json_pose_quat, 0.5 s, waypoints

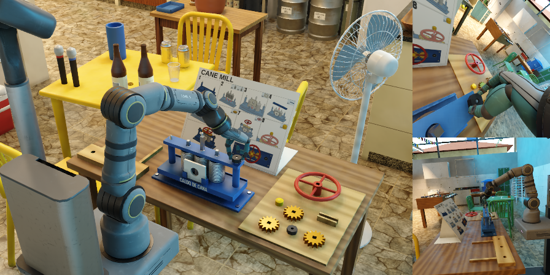R 445 -142 155, 1 0 -100, 40 -92 0, 15, tips 12 16 105, 13 52 105, 5 36 58. Base. Camera -652 -720 985, 72 46 -52, 53 -85 0
{"arm": {"position": [0.445, -0.142, 0.155], "rotation": [0.000, 0.979, 0.206, 0.003], "gripper": 0.015, "thumb": [0.012, 0.016, 0.105], "index": [0.013, 0.052, 0.105], "middle": [0.005, 0.036, 0.058]}, "base": [0.000, 0.000, 0.000]}

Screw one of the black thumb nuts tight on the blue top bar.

{"arm": {"position": [0.446, -0.142, 0.155], "rotation": [-0.002, 0.984, -0.179, 0.000], "gripper": 0.000, "thumb": [0.019, 0.053, 0.090], "index": [0.020, 0.020, 0.087], "middle": [0.005, 0.037, 0.054]}, "base": [0.000, 0.000, -0.001]}
